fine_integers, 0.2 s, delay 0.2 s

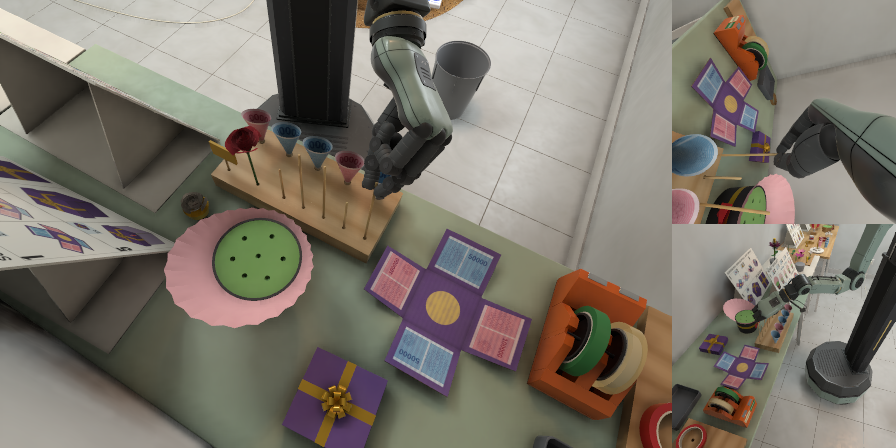R 662 203 957, 53 -37 -76, 70 70 15, 0, tips 19 46 148, 22 65 150, 8 52 82, -13 49 73. Camera 944 165 1369, -46 -2 -89, -11 99 4
66197,20349,95725,9949,22333,-1686,0,1946,4649,14830,2215,6496,15029,819,5243,8161,-1340,4884,7291

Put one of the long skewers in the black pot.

67994,18465,101967,9782,22495,-2187,0,2028,5194,14664,2302,5928,14844,818,5319,8112,-1339,4958,7193
